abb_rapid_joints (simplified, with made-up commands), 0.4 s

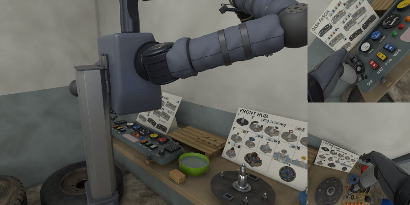R joints 110 47 -74 115 81 -98 66, 489 -165 1439, 0 0 -100, 100 0 0, 96, tips 15 -12 123, 21 106 124, 4 106 125, -13 107 122, -28 104 102. L joints -51 37 57 69 101 -60 -78, 108 687 973, 1 0 -100, -100 1 -1, 14, tips 16 -26 124, 16 -66 125, 6 -45 62, -10 -43 56, -22 -42 51. Torso joints 932. Base. Camera -215 -793 1492, 39 88 -27, 91 -41 -3
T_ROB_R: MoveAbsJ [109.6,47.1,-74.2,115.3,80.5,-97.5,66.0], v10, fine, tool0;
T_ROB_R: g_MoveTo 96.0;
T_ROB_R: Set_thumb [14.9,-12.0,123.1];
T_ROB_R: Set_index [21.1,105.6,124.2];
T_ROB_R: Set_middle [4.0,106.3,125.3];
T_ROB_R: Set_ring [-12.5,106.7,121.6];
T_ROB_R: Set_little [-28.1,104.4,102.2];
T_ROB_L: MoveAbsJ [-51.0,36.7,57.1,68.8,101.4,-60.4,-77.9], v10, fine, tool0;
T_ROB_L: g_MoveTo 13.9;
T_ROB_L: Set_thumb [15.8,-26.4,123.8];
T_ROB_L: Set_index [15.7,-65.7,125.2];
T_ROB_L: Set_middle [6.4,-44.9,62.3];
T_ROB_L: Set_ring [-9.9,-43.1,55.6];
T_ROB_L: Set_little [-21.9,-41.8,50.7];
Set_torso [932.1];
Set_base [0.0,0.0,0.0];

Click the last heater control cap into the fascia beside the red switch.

T_ROB_R: MoveAbsJ [109.6,47.2,-74.2,115.4,80.6,-97.6,66.0], v10, fine, tool0;
T_ROB_L: MoveAbsJ [-46.2,37.9,55.9,58.5,102.3,-61.6,-85.0], v150, fine, tool0;
T_ROB_L: g_MoveTo 0.0;
T_ROB_L: Set_thumb [16.8,-42.5,119.6];
T_ROB_L: Set_index [17.0,-49.4,119.7];
T_ROB_L: Set_middle [6.4,-44.9,62.2];
T_ROB_L: Set_ring [-10.1,-43.3,55.5];
T_ROB_L: Set_little [-21.6,-41.8,50.6];
Set_base [0.0,0.1,0.0];
